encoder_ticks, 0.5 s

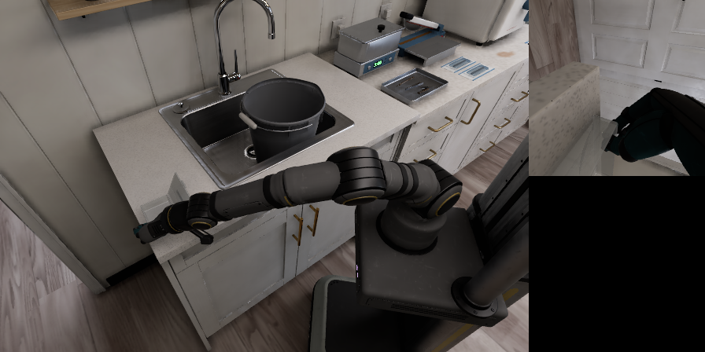R joints 141 -52 146 77 14 2 -46, 697 128 932, 53 -53 -66, 71 71 0, 0, tips 12 34 104, 17 43 105, 1 43 104. Torso joints 535. Camera 320 512 1582, 14 -68 -72, -98 -18 -2
3651,1458,3713,2924,2208,2069,1526,0,12,34,104,17,43,105,1,43,104,535

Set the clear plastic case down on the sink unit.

3643,1459,3708,2930,2210,2067,1528,0,12,33,104,17,44,105,1,45,105,535
